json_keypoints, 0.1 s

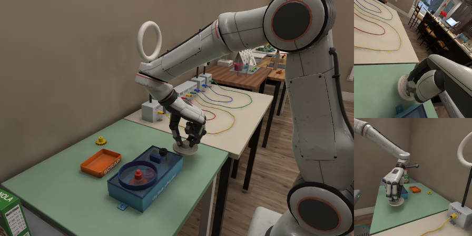R 477 -210 74, 1 0 -100, -70 -72 0, 18, tips 21 44 176, 34 83 177, 9 85 179, -14 61 80, -31 59 73. Camera 167 475 527, 41 -80 -43, -88 -47 4
{"arm": {"points": [475.7, -209.0, 193.6, 490.4, -195.9, 73.7, 463.7, -223.3, 73.5], "thumb": [21.4, 44.5, 176.3], "index": [33.7, 82.8, 177.4], "middle": [9.3, 85.2, 178.7], "ring": [-14.1, 60.9, 79.7], "little": [-30.9, 59.0, 72.5]}}

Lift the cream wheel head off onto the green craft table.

{"arm": {"points": [474.3, -215.5, 167.7, 484.3, -209.9, 47.7, 468.1, -226.2, 47.8], "thumb": [22.5, 66.8, 169.2], "index": [31.7, 71.8, 173.7], "middle": [8.7, 71.5, 172.7], "ring": [-14.3, 61.4, 79.3], "little": [-30.3, 58.8, 72.8]}}
